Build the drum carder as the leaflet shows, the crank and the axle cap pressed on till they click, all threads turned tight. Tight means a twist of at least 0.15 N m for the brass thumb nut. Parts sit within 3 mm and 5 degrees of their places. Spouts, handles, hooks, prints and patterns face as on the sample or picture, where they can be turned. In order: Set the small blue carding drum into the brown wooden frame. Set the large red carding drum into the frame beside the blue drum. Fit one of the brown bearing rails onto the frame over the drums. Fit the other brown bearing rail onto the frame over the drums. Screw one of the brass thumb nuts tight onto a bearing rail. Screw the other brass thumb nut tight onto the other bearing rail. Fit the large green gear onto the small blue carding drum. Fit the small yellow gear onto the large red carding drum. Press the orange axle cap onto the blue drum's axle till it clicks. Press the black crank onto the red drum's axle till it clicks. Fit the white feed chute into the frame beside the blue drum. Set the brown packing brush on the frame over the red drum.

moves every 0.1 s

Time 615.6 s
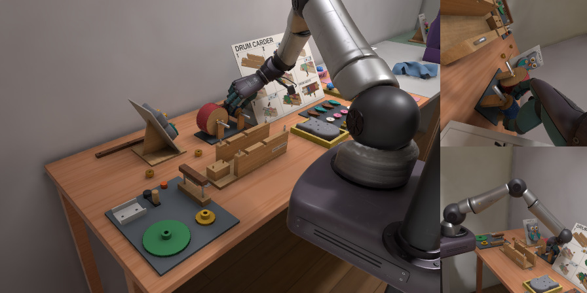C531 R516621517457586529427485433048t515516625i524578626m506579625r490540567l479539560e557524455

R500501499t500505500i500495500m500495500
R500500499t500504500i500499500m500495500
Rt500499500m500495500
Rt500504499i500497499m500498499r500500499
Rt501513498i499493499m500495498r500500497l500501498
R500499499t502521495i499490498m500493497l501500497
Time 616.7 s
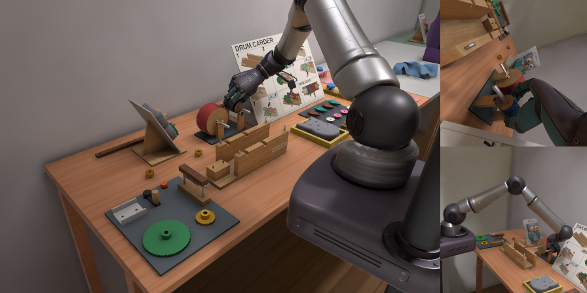C531 R516615517457586529427486433038t515520624i524574625m506573625r490540561l479540555e557520453

R500451471501500499500
R499461453r500501497l500501498
R499475439501500498500
R499490429
R499499427501500499500r500501499l500501499e508463460
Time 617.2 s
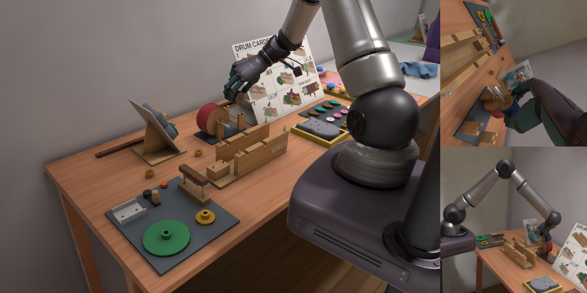C531 R515601498458586530427488433038t515520624i524574625m506573625r490541557l478541552e557500437

R500505429501500499500e530469468
R500507432e551475476
R500509433500499498500r499501499e566483483
R500510431e570491487
R499513434501499499500e567500493
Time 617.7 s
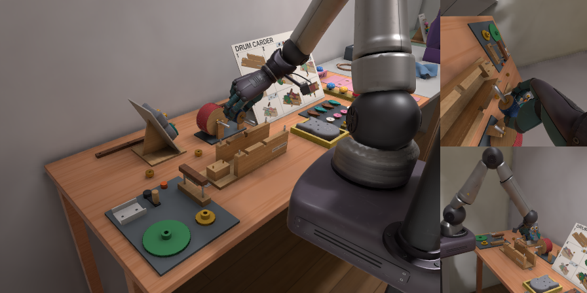C531 R515604471460586531426490433038t515520624i524574625m506573625r490542556l478542551e577490427

R498514439e562508499
R498514454501499500500e550515506
R499514470e539518511
R499510485e524515511
R500506493500500500500
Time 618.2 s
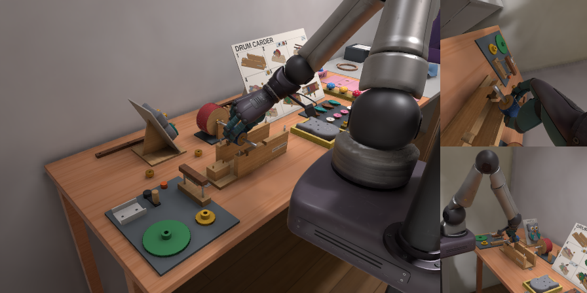C531 R515610451461586532427492432038t515520624i524574625m506573625r490542556l478542551e597495429

hold
hold
hold
R500504500
R500510501499500500500
